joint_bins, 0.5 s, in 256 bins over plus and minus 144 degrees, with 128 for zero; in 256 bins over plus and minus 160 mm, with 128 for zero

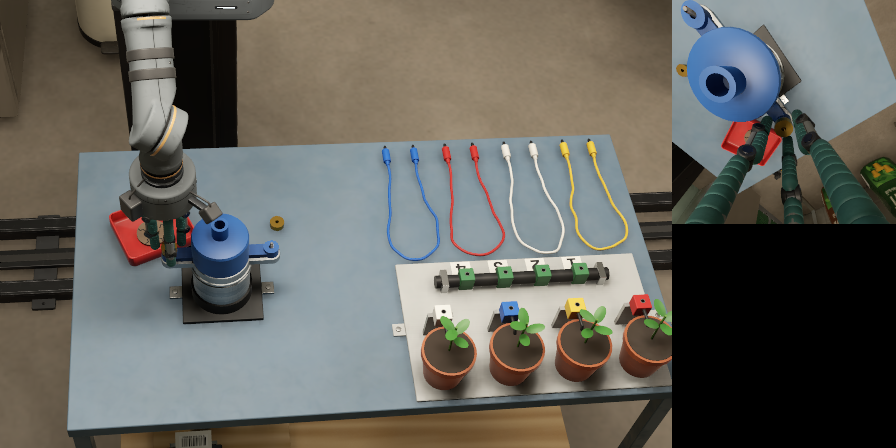R joints 16 -22 43 88 -16 58 73, 631 4 148, 0 0 -100, 99 14 0, 34. Torso joints 823. Camera 1650 99 1634, -58 10 -81, 7 99 7

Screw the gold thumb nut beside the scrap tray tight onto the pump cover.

132 123 129 127 128 129 74 69 128
